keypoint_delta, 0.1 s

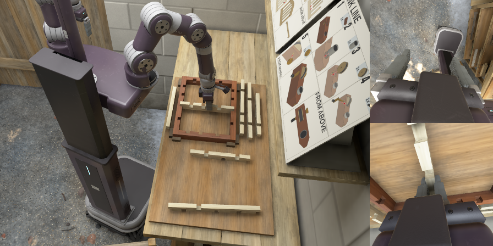R 147 1241 1100, 12 99 -2, 11 0 99, 17. L -495 1001 1378, 0 100 1, 90 1 -44, 94. Base. Camera 1302, 2 78 62, 100 -2 0

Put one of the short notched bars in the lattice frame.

R500502501501501518498500484 L501500500 B500500500
